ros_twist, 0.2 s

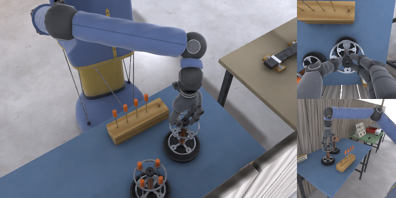R 833 155 213, 0 1 -100, -13 99 1, 19, tips 0 -22 176, 15 19 178, -15 21 178. Base. Camera 1383 -192 1214, -56 20 -80, 36 93 -1

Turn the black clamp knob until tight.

twist: {linear: {x: -0.001, y: 0.001, z: 0.002}, angular: {x: 0.00, y: 0.01, z: -0.85}}
gripper: {position: 0.004}
thumb: {thumb_x: 0.000, thumb_y: 0.007, thumb_z: -0.002}
index: {index_x: 0.000, index_y: 0.000, index_z: 0.000}
middle: {middle_x: 0.000, middle_y: -0.006, middle_z: -0.003}
cmd_vel: {linear: {x: 0.000, y: 0.000}, angular: {z: 0.00}}
